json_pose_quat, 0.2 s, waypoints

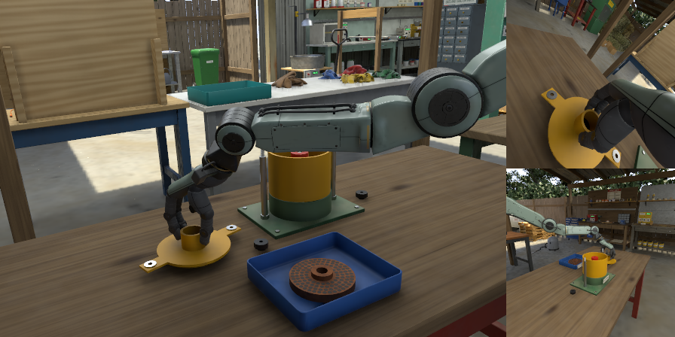R 824 329 54, 0 0 -100, 100 3 0, 42, tips 20 24 149, 32 85 150, 8 85 149, -14 48 73. Camera 217 865 459, 60 -74 -32, -79 -62 -4
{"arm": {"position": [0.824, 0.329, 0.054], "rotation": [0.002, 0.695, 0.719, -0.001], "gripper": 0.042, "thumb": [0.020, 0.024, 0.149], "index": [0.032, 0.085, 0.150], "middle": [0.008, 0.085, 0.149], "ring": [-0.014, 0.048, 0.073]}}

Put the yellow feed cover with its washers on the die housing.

{"arm": {"position": [0.815, 0.327, 0.081], "rotation": [0.002, 0.698, 0.716, -0.002], "gripper": 0.027, "thumb": [0.023, 0.062, 0.137], "index": [0.029, 0.067, 0.145], "middle": [0.008, 0.067, 0.143], "ring": [-0.014, 0.049, 0.070]}}
